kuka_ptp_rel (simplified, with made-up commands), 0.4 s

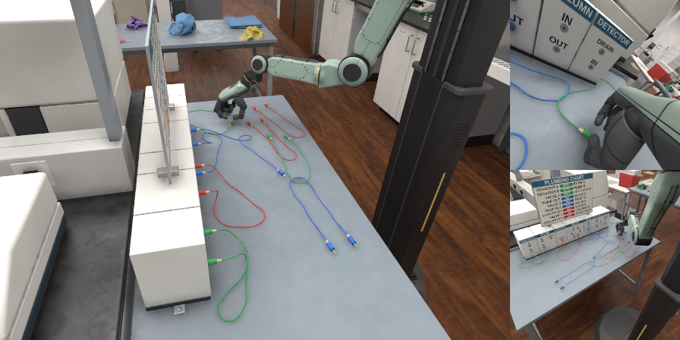R joints 38 11 79 12 -54 -21, 556 -310 23, 0 0 -100, 93 -37 0, 9, tips 22 37 129, 24 76 130, 8 53 89, -13 48 79. Torso joints 822. Base. Camera 685 953 680, -15 -80 -58, -98 18 0

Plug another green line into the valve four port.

PTP_REL {A1 -0.83, A2 0.23, A3 -4.42, A4 0.12, A5 4.29, A6 -0.14}
GRIP(8.1)
SET_index({index_x 0.0, index_y -1.1, index_z 0.0})
